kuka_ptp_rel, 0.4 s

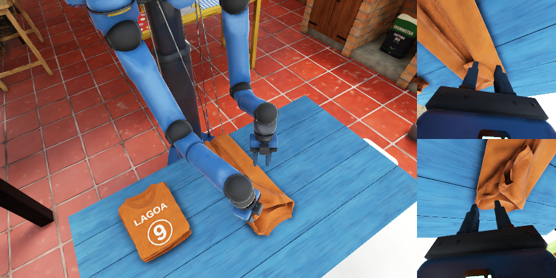R joints -6 37 70 14 -102 -18, 653 -101 880, 6 24 -97, -47 86 18, 36. L joints -20 14 108 3 -110 -14, 513 50 883, 20 -12 -97, 57 82 1, 36. Torso joints 638. Base. Camera 863 -331 1676, -56 27 -79, 51 86 -7

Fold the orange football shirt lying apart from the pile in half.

R: PTP_REL {A1 -0.16, A2 5.14, A3 -9.63, A4 -1.31, A5 2.36, A6 -12.65}
R: GRIP(41.2)
L: PTP_REL {A1 4.82, A2 11.28, A3 -17.74, A4 4.04, A5 2.18, A6 -11.21}
L: GRIP(40.2)
